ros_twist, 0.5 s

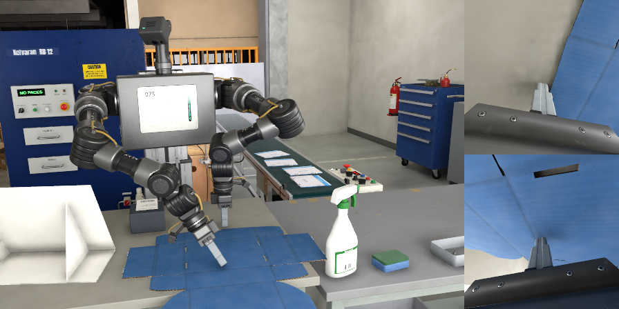R 603 73 62, 31 46 -83, -95 13 -28, 0. L 328 149 58, 0 0 -100, 99 -13 0, 0. Base. Camera 1646 -158 626, -94 25 -23, 26 97 -3

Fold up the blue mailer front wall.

right_twist: {linear: {x: -0.001, y: 0.000, z: -0.024}, angular: {x: 0.00, y: 0.00, z: 0.00}}
right_gripper: {position: 0.000}
left_twist: {linear: {x: 0.000, y: 0.001, z: -0.018}, angular: {x: 0.00, y: 0.00, z: 0.00}}
left_gripper: {position: 0.000}
cmd_vel: {linear: {x: 0.000, y: 0.000}, angular: {z: 0.000}}
